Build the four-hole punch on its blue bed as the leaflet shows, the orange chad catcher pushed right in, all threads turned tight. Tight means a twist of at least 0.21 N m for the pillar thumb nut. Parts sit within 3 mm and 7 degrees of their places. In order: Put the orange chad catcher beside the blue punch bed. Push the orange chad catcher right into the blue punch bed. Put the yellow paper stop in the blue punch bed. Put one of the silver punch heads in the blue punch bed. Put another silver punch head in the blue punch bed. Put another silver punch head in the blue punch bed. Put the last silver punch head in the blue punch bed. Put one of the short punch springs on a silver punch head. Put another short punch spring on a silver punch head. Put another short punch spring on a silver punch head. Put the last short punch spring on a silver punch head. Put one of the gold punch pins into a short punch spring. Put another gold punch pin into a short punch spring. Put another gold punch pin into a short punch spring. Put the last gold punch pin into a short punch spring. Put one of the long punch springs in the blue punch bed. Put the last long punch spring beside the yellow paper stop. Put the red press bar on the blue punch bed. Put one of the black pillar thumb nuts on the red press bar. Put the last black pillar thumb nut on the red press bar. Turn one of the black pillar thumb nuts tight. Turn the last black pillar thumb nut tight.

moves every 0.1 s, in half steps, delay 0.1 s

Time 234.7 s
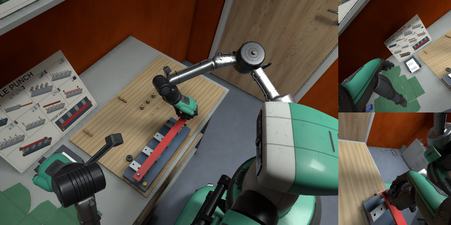C555 R535706391501600499600499499020t515527624i524562625m506561625r490542556l478542551e585645415 L453645300501600500583499445096t515512623i521394624m504394625r487393622l472396602e492662237

R502510501
R500510500
R500510500
R500508500
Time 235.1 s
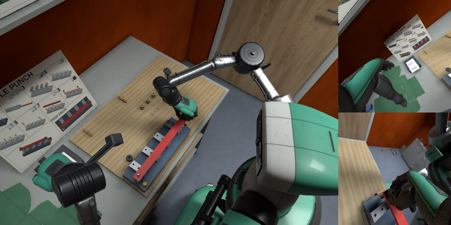C555 R535708391501600499600499499020t515527624i524562625m506561625r490542556l478542551e585646415 L454645300501600500583499445096t515512623i521394624m504394625r487393622l472396602e492662237

hold
R500502500
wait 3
Li501500500r500508501l500501501
Li502500500m501500500r500538496l502520507
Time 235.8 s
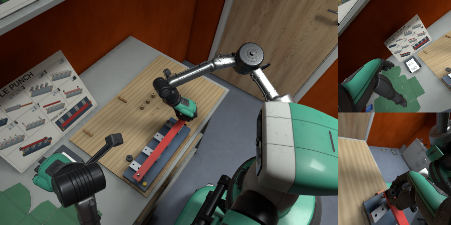C555 R535709391501600499600499499020t514527624i524562625m506562625r490542556l478542551e585647415 L454645300501600500583499445096t515512623i521394624m504394625r487393622l472396602e492662237

Li502500500m502500500r502562471l505552498
Lr502552451l507561471
Lr503524452l505539452
Lr501504474l502512465
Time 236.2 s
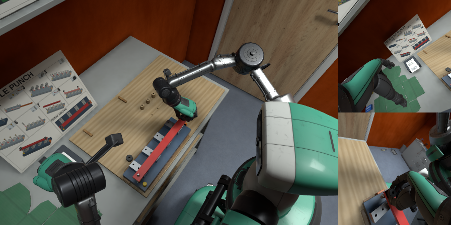C555 R535709391501600499600499499020t514527624i524562625m506562625r490542556l478542551e585647415 L454645300501600500583499445096t515512623i523394624m506394625r489456593l477450598e492662237

Ri498492498m500493498r500501500 Ll500499484
Lr500500498
L502506504500502500500t500495501i500509501m500506500l500499497
L505516511500508500500t500489501i500514501m500511500e506498487
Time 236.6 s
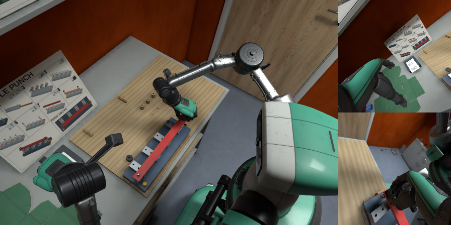C555 R535709391501600499600499499020t514527624i523562625m506562626r490543556l478542551e585647415 L454645300501600500583499445096t515512623i523394624m506394625r490460567l479461561e492662237

L512534522500518500500t500489501i501513500m500512500e509504480
L519552537500528500500t500487500i501511500m500512500e510520475
L526576551500536500500t500488500i500512500m500512500e506534480
L528590562500544500500t500488500i500513500m500512500
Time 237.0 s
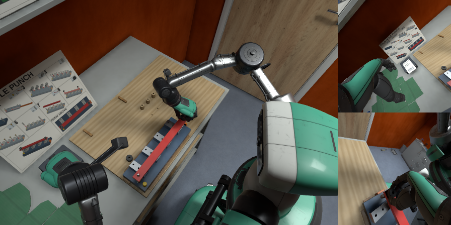C555 R535709391501600499600499499020t514527624i523562626m506561626r490543556l478542551e584646415 L456651304501600500577499436075t515499624i524411625m506408625r490460566l478461560e494664233

L532596567500548500500t500488500i500511500m500512500
L535600569501550498500t500489500i500505500m500510500
L535600569503552499500t500497500i500503500m501505500
L534602571503552499500t500498500m501503500
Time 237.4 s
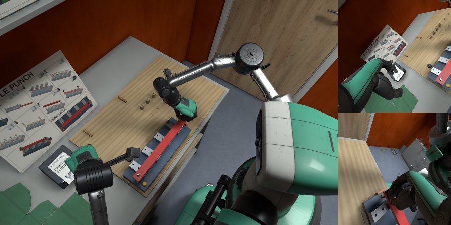C555 R535709391501600499600499499020t514527624i523562626m506562626r490543556l478542551e585647415 L463673319500600499549499413043t515483624i524425625m506424625r490460566l478461560e494673232

L533602570502550501500i500502500m500501500
L533602570500550500500t500493499i499504499m500504499r500499498l501500498
L534602568500550500500t500499500i500501500m500501500r500500499l501500500
L534602568503550499500t500499500i500499500
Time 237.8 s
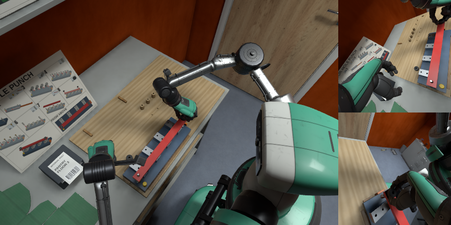C555 R535709391501600499600499499020t514527624i523562626m506562626r490543556l478542551e585647415 L469693333500600499515499401036t515479624i523428625m506427625r490460565l479461559e492682238

L534602568503550499500r500500501
L532600567502550501500m500499500
L529596561500544500500i500499500
L522590546500534500500
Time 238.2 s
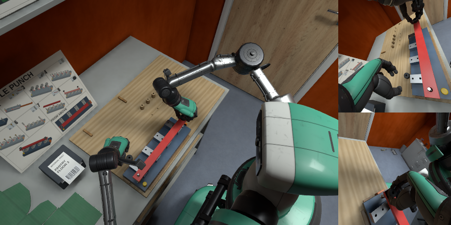C555 R535709391501600499600499499020t514527624i523562626m506562626r490543556l478542551e585647415 L475712345500600500484500401038t515480624i524427625m507427625r490460566l479461560e491690246

L514572529502522501500
L506552513502510501500
L501528503
L498512499
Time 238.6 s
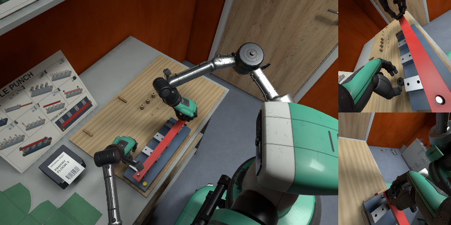C555 R535709391501600499600499499020t514527624i523562626m506562626r490543556l478542551e585647415 L479728352500600500467500406039t515480624i524426625m507426625r490460566l479461560e492697252

hold
hold
hold
L500506500
L501514503
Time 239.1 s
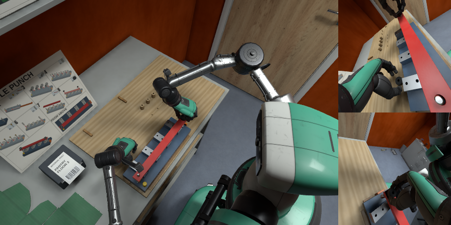C555 R535709391501600499600499499020t514527624i523562626m506562626r490543556l478542551e585647415 L478728352500600500467500406039t515480624i524426625m507426625r490460566l479461560e492697252

L501520503
L499518502
L500510500
hold
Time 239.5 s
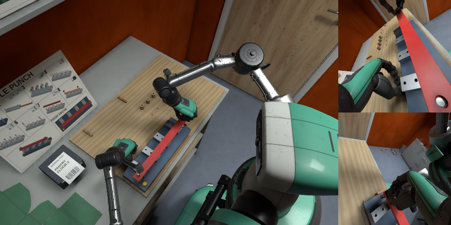C555 R535709391501600499600499499020t514527624i523562626m506562626r490543556l478542551e585647415 L478732352500600500467500406039t515480624i524426625m507426625r490460566l479461560e493698252

hold
L500500500
hold
Lt500495500i500504500m500505500
hold
Li500504500m500505500
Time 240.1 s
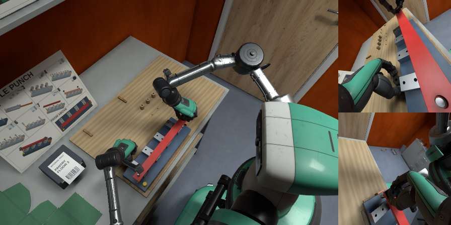C555 R535709391501600499600499499020t514527624i523562626m506562626r490543556l478542551e585647415 L478732352500600500467500406034t515477624i524428625m507429625r490460566l479461560e493698252

Lt500496500i500504500m500505500
Li500504500m500505500
Lt500496500i500504500m500505500
Lt500496500i500504500m500505500
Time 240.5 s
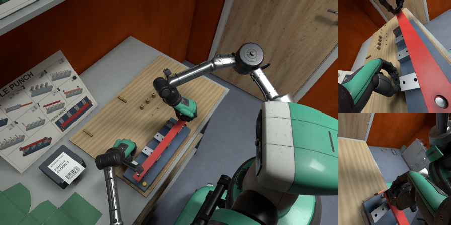C555 R535709391501600499600499499020t514527624i523562626m506562626r490543556l478542551e585647415 L478732352500600500467500406024t515473624i524434625m507435626r490460566l479461560e493698252

Lt500501500i500504500m500500499
Li500502500m500499499
Lt500493499m500504499r500500499l500500499
Lt501486497i499503499m499507499r500500497l500500497
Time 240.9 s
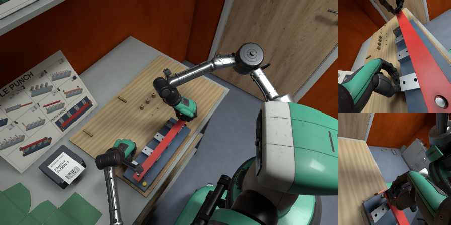C555 R535709391501600499600499499020t514527624i523562626m506562626r490543556l478542551e585647415 L478732352500600500467500406024t515474625i524436625m507435625r490460566l479461560e493698252

Lt501490498i499502499m500505499
L500492500t501490498i499504499m500505498r500500497l501500497
L500476500m500506498r500500497
L500454500500498500500r500500497l500500498
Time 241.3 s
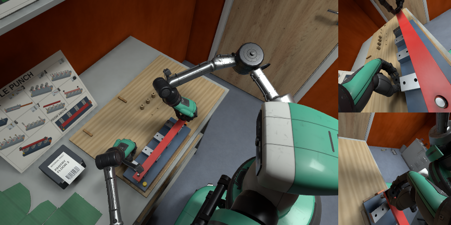C555 R535709391501600499600499499020t514527624i523562626m506562626r490543556l478542551e585647415 L478731352500600500467500406021t516472625i523435625m507436626r490460562l479460556e493698252

L501434498500494500500t500490497r500500497l500500498
L502426494500480500500r500500497l500500498e491468489
L504428486500458500500
Rt502513497m500492497 L509442480498438499500r500499498l500499498
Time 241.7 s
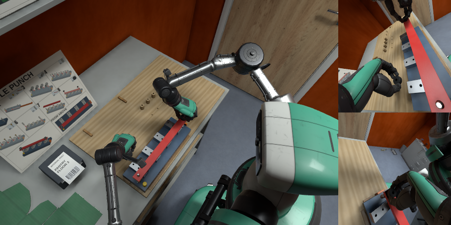C555 R535709391501600499600499499020t514527624i523562626m506562626r490543556l478542551e585647415 L479717351500600500481500402021t515472624i523436625m506436626r490460559l479460553e491692250

L513460477500428500500t500488497i500505498m500507497
L513472477500424500500t501487497
L513480477501422498500t501486496i499506498m499508496r499499499l500499499
L510482478501422498500m499508497
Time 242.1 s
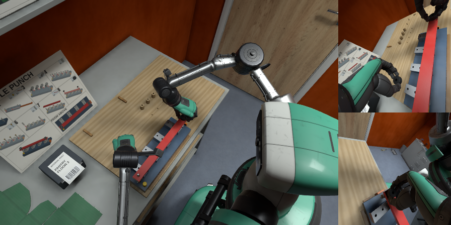C555 R535709391501600499600499499020t515527624i523562626m506561626r490543556l478542551e585647415 L481711347499600500526500403020t515472624i524436625m507437625r490459557l479459552e492689244

L512484479501422498500r500499499l500499499
L512484479498422499500r500499499
L512484479498422499500e488492533
L512484479498422499500e485492543
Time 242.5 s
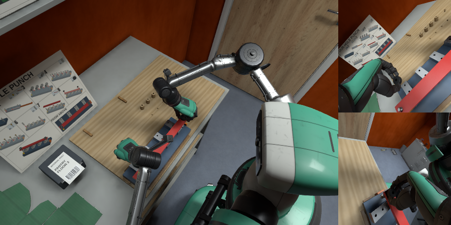C555 R535709391501600499600499499020t515527624i523562626m506561626r490543556l478542551e585647415 L483707342499600500572501431020t515472624i523436625m506437625r490458556l478458551e491688244

L510484478498422499500e485490550
L512486479498424499500e484478552
L511486481498428499500e482448545
L512488482497432498500e482402534
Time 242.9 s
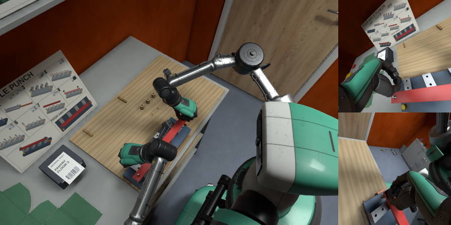C555 R535709391501600499600499499020t515527624i523562626m506561626r490543556l478542551e585647415 L485704338499600501597501477020t515472624i523436625m506437625r490458556l478458551e489685253

L511488481498430496500e491364528
L509484480499426497500e503358528
L511484476498424499500e514368533
Re500502500 L510482475498422499500e522388536
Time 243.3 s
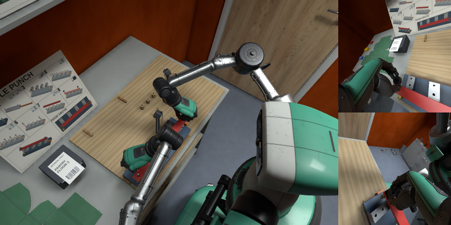C555 R535709391501600499600499499020t515527624i523562626m506561626r490543556l478542551e585646415 L488702334500600500597500526020t515471624i523436625m506437625r490458556l478458551e487662259

L508482477498420499500e525406534
Re499494497 L510488478498422499500e525426534
L511500481498430499500e522448529
L507506486500442500500e519458522
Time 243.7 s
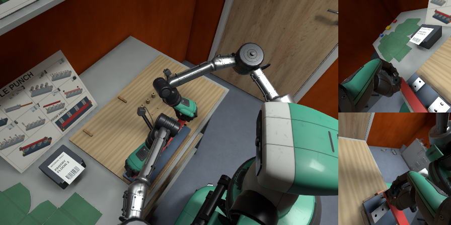C555 R535709391501600499600499499020t515527624i523562625m506561626r490543556l478542551e585647415 L490699329500600500570500572020t515471624i523436625m506437625r490458556l478458551e492643265

L505524489499462497500e515472517
L502526494501480498500e511480512
L501520498e506490506
L500506500
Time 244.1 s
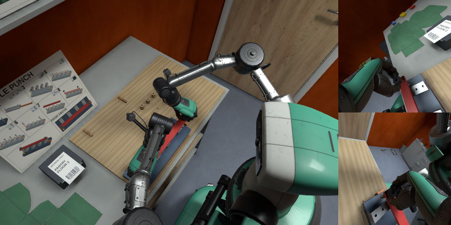C555 R535709391501600499600499499020t515527624i523562626m506561626r490543556l478542551e584646415 L491703328500600500550500586020t515471624i523436625m506437625r490458556l478458551e495636269

hold
hold
L498504499497500501500
L495508497t500486496m500508496r500499500e506492506
L497510498497500501500e509486508
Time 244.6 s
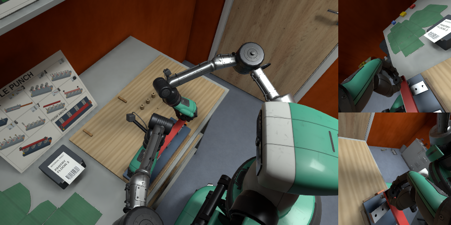C555 R535709391501600499600499499020t515527624i523562626m506561626r490543556l478542551e585646415 L491703328500600500551500586020t515471624i523436625m506437625r490458556l478458551e495636269

L498508499e510484507
L500508500e507488507
L500510500e507488504
L500512500e507490507
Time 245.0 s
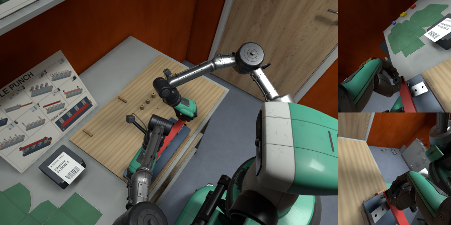C555 R535709391501600499600499499020t515527624i523562626m506561626r490543556l478542551e585646415 L490705327500600499551501586020t515471624i523436625m506437625r490457556l478458551e497633270

L500510500e507490507
hold
hold
hold
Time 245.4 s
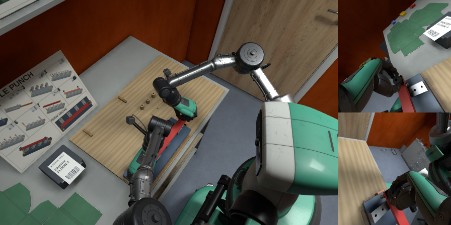C555 R535709391501600499600499499020t515527624i523562626m506561626r490543556l478542551e585646415 L490707327500600499551501586020t515472624i523436625m506437624r490457556l478458551e498631272

R498500499500516500500 L500500500500516500500
R497500498500534500500 L503502499502534501500
R497500501500558500500 L503502499502558501500t500487497i499505499
R497500501500578500500t500512497m500493497e525504517 L501502498500580500500e503494452
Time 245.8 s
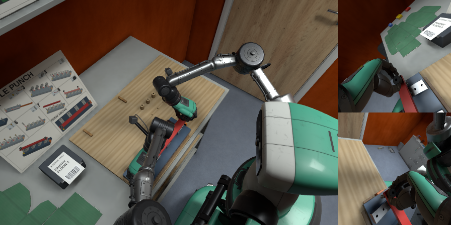C555 R535709391501600499599499489020t515527624i523562626m506561626r490543556l478542551e585647416 L490707327499600499559501580020t515471624i524436625m506437624r490457556l478458551e498631270

R497502501500600500500 L500502500500600500500
R497500501500614500500e559502530 L503502499500612500500
R497500501500620500500 L503502499500618500500e494546380
R499500502500620500500e594518539 L503502499500620500500t498488497
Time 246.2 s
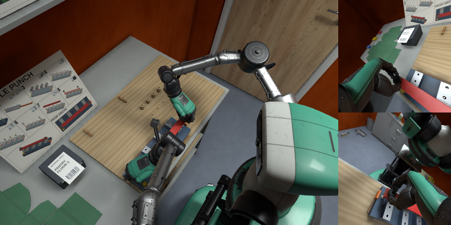C555 R535709391501600499573499432020t514527624i523562626m506562626r490543556l478542551e593648420 L490707327499600500596502530020t516471624i523435625m506437624r490457556l478458551e498631256

R499500502500620500500 L503502499501620498500e506598362
R499500502497620501500 L502502501500620500500
R501500503499614502500t502511498 L501502498500614500500
R501500503499608502500 L503502499502608501500
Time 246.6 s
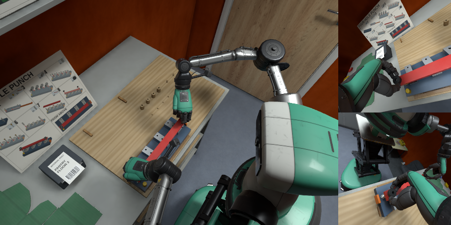C555 R534709391501600499500499400020t514527624i524562626m507562626r490543556l478542551e612650426 L490708327499600499587500450020t514471624i523435625m506436625r490457556l478458551e499647231

R501500503499604502500 L502502501503604499500
R501500503499602502500 L500502500501602498500
R503500502500598500500 L500502500501598498500t502489497m500509497
R503500502500594500500 L500502500501594498500
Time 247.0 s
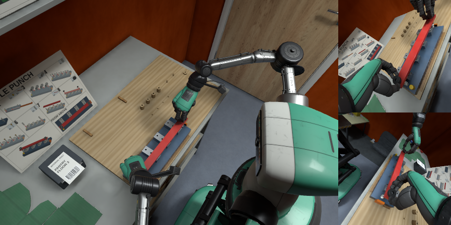C555 R534710391500600499433499426020t514527624i524562626m507562626r490543556l478542551e630653427 L490708327499600499531500405020t513471624i523435625m506436625r490457556l478458551e503658219

R503502499500590500500 L500502500501590498500e476514525
R503502499500588500500e517510499 L500502500500590500500
R504500501500590500500e499518504 L502502501500590500500
R504502501500594500500t503512497e478510507 L502502501501594498500
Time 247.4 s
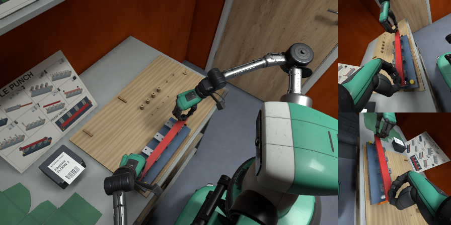C555 R534710391500600499401500487020t514527624i523562626m507562626r490543556l478542551e637654426 L490708327499600500461500408020t515471624i523436625m506437625r490457556l478458551e498660226

R503502499500602500500 L500502500499600497500
R504500498501610498500 L500502500498608499500
R504500498501616498500e389436486 L500502500498616499500
R502500497501618498500 L500502500498618499500
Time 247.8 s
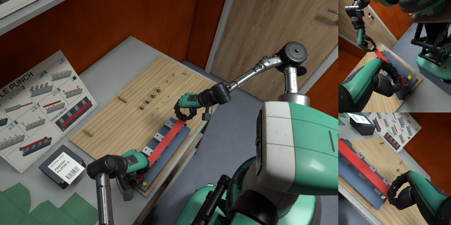C555 R535710391500600499412500547020t515528624i524563626m507562626r490543556l478542551e628650427 L490708327500600500416500446020t515472624i523436625m506437625r490457556l478458551e492659238

R502500497501618498500e369446462 L502502501498620499500e478494605
R502500497501614498500 L502502501498616499500e487490595
R502500497502578497500 L500502500498580499500t498488497m500507498
R502500497502536497500
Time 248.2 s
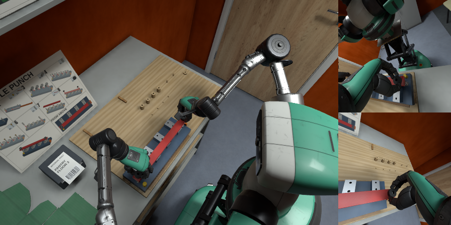C555 R535710391500600500480500598020t514527624i524563626m507562626r490543556l478542551e601639420 L490708327500600500405500532020t516472624i523436625m506438624r490457556l478458551e488657260

R502500497501508498500
hold
hold
R499500497501504498500t501506499i499495499m500495499 L503502499500504500500t499493498i500503499m500504498
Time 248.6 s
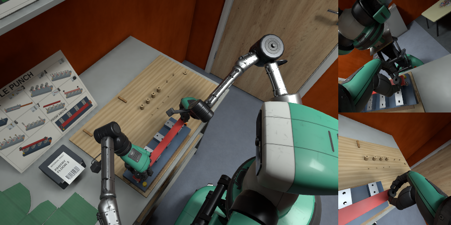C555 R535710391500600501488499599020t515527624i524563626m507562626r490543556l478542551e600639419 L490708327500600500408501539020t515472624i523436625m506437625r490457556l478458551e487657261

R499500497501506498500t500501500i500499500m500499500 L503502499500508500500t500499500i500501500m500501500
Rt500499500i500501500m500501500 Lt500501500i500499500m500499500
R501500498500494500500t501499500i500502500m500501500 L500502500500496500500t500501500i500498500m500498500
R501500498500472500500t501498500i500502500m500502500 L500502500500472500500t500501500i500497500m500497500
